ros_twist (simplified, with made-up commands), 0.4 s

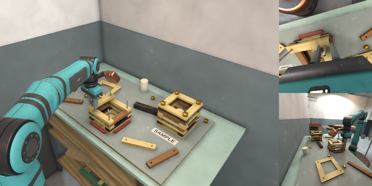R 482 345 112, 0 0 -100, -10 99 0, 28. Base. Camera 43 -439 789, 58 59 -57, 73 -69 2

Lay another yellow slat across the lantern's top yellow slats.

twist: {linear: {x: 0.000, y: -0.001, z: -0.009}, angular: {x: 0.00, y: 0.00, z: 0.00}}
gripper: {position: 0.023}
cmd_vel: {linear: {x: 0.000, y: 0.000}, angular: {z: 0.000}}
